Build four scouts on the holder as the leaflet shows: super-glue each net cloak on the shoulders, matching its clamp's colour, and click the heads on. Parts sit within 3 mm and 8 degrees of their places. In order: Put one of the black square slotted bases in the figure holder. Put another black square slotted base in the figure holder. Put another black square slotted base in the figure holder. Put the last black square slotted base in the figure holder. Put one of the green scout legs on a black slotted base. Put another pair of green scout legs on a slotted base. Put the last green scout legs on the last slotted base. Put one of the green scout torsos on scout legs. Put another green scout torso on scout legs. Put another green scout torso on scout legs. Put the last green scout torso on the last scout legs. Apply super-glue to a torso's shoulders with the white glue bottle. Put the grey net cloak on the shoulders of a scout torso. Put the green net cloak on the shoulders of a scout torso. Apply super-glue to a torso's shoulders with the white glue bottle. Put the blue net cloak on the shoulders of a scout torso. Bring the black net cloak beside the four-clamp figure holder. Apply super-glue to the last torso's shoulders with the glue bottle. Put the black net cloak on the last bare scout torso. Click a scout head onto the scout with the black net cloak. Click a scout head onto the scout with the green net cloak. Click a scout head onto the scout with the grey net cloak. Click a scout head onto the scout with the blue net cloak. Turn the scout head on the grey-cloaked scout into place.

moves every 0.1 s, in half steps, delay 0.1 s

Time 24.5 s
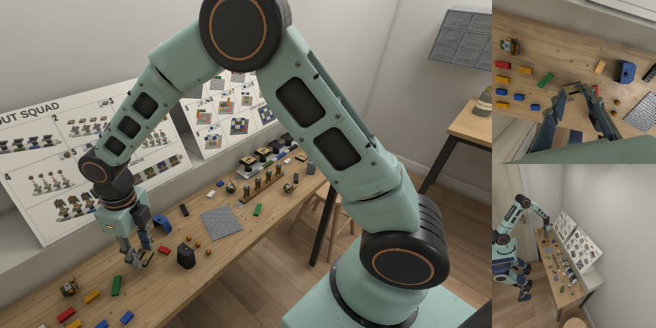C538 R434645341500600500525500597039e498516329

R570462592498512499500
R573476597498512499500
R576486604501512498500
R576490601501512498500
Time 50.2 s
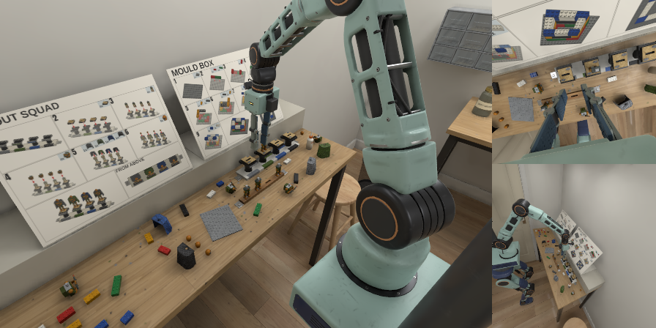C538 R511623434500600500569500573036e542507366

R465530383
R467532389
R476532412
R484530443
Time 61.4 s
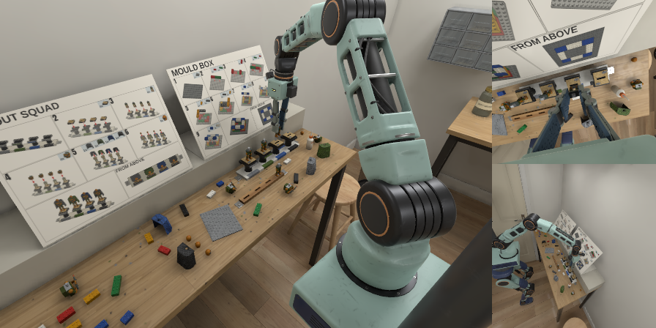C538 R530626466500600500569500572022e547523387

hold
hold
hold
R501514498
R502526497
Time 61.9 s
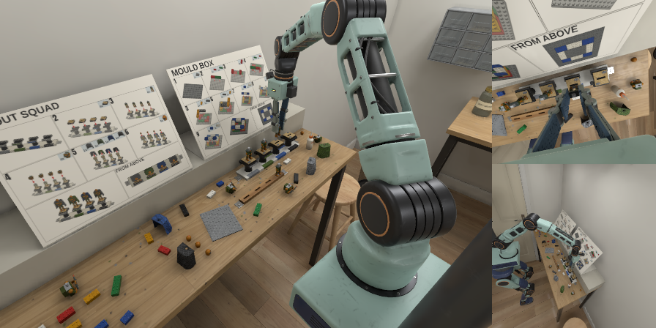C538 R530626466500600500569500572022e547523386

R502526497
R501518498
R500512500
R499512502
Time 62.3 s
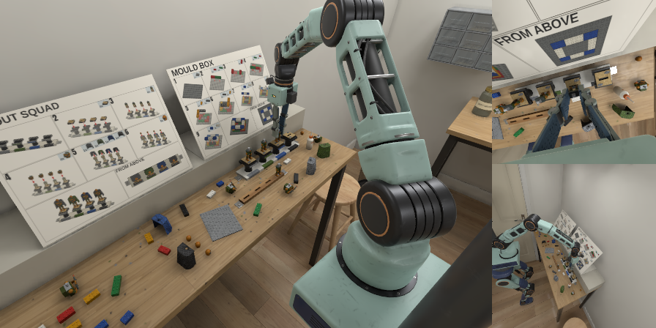C538 R530632465500600500569500572022e547524388

R500512500
R500514500
hold
hold
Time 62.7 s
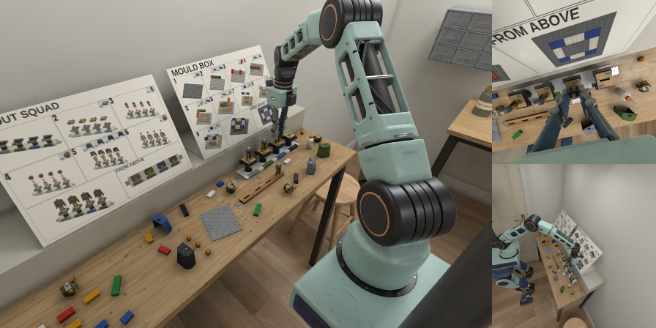C538 R530633465500600500569500572022e547525388

R500504500500500500510
hold
hold
hold
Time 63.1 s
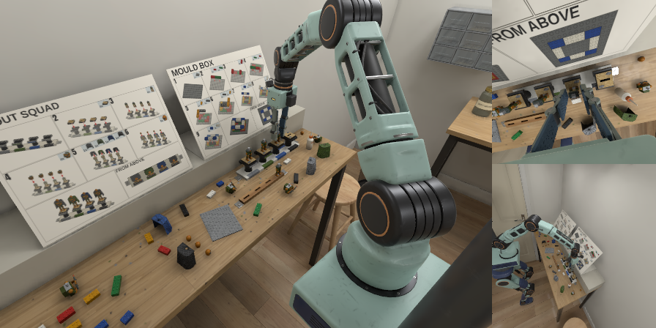C538 R530634465500600500569500572032e547525388

hold
hold
R500490500
R500480500
R500468500
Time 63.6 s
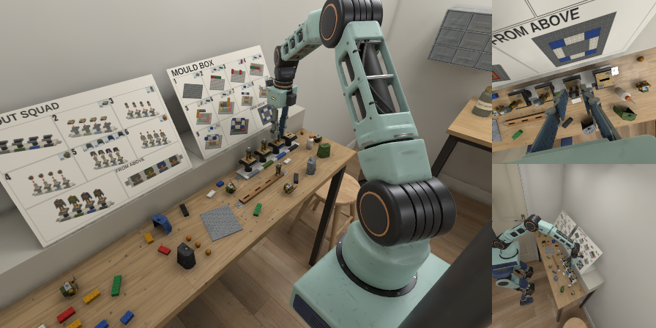C538 R530632465500600500569500572032e547525388

R500462497500500500504
R499458480
R499462456
R498486423
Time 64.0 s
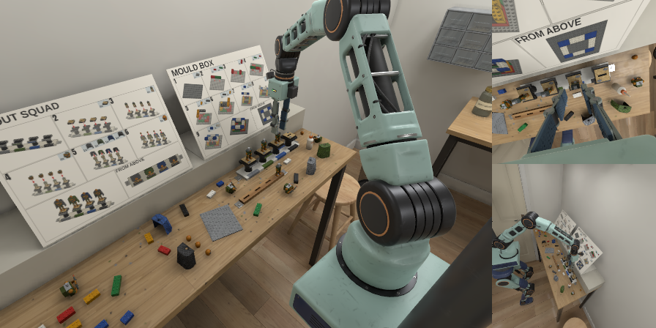C538 R530624462500600500569500572036e548521384

R496512394
R496530383
R496536390
R497538417
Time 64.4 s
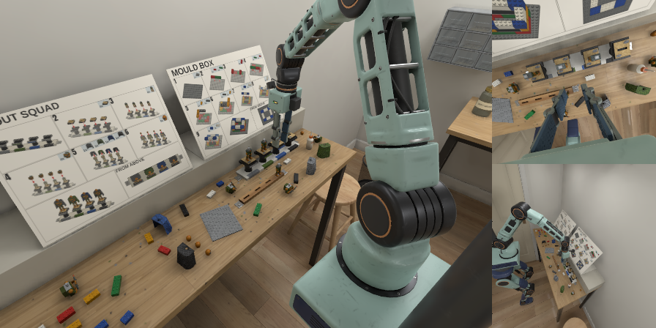C538 R529627440500600501569500572036e549509371

R499534448
R500522476
R500508493
hold
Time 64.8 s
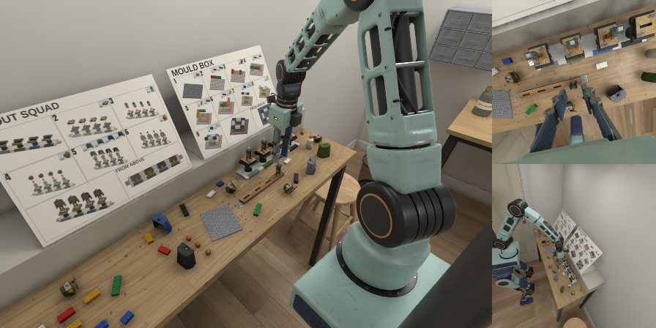C538 R529633430500600501569500572036e548506366

R500500500
R500502500
R497514500
R497530500
R498542499
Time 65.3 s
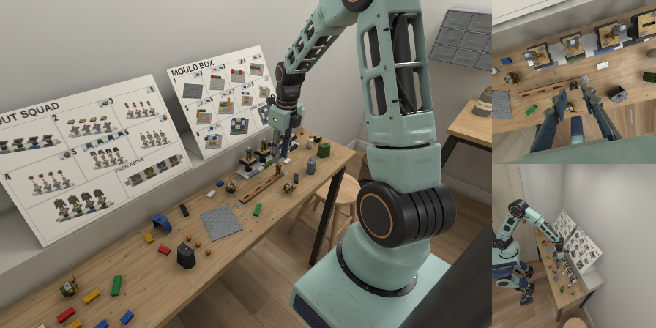C538 R529635430500600500569500572036e548506367

R500544500
R500536500
R500524500
R501514498
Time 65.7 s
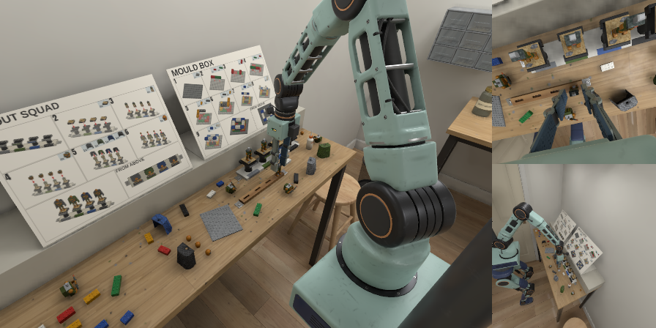C538 R528644430500600500569500572036e547510372

R500508500
hold
R500500500
R500498500500500500478
hold
R500500500
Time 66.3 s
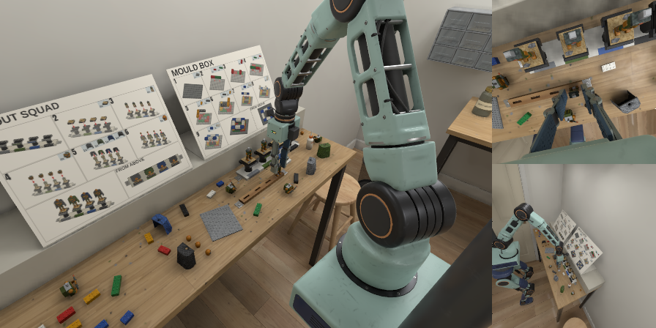C538 R529645430500600500569500572036e546511373

hold
hold
hold
hold
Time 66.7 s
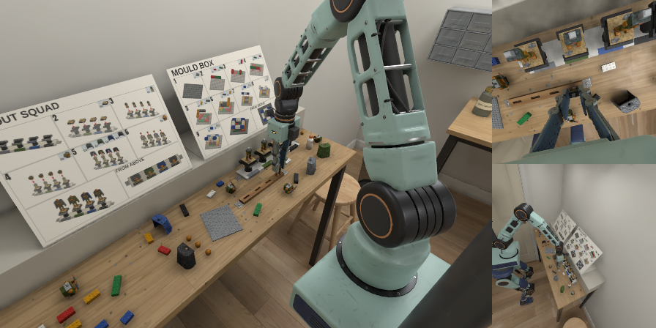C538 R529645430500600500569500572022e546511373

hold
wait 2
R500486500
R502472504
R507464522
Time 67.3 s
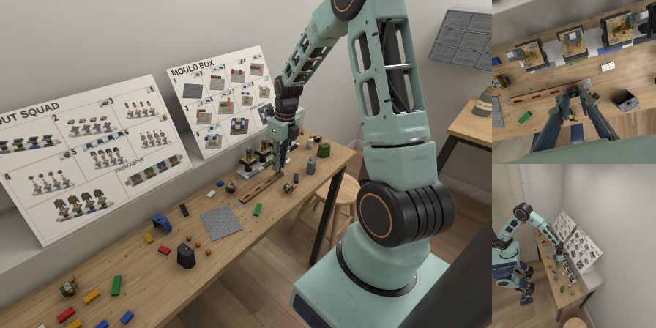C538 R529643430500600500569500572022e547510372

R512462542
R520458570
R527454587
R530454597
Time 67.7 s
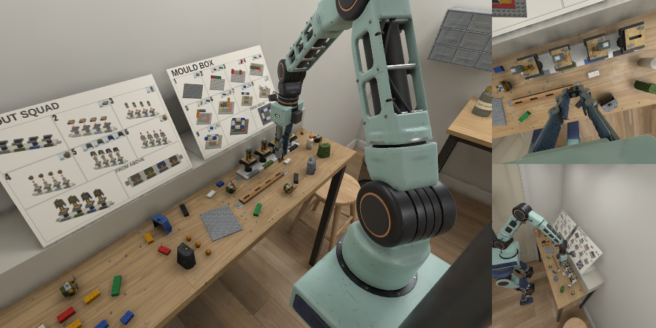C538 R532634441500600500569500572022e549510373

R531458599
R530462601
R530466601
R530478597
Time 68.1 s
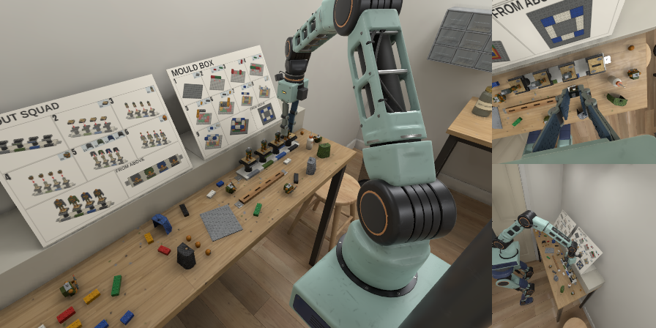C538 R539625463500600499569501572022e551518383

R527492587
R520512563
R509524536
R502518514504502501500
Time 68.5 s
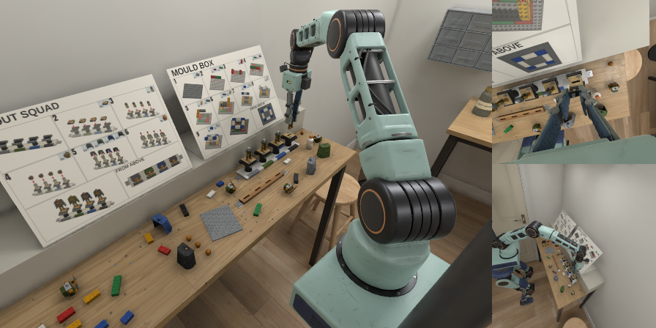C538 R544625479500600499569501572022e553532394

hold
hold
hold
R500512500500498500500
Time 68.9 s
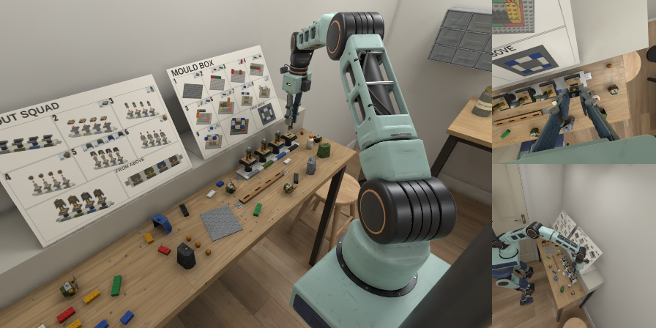C538 R544626480500600501570500571022e553533395

R501524498
R501526498
R501520498
R500514500
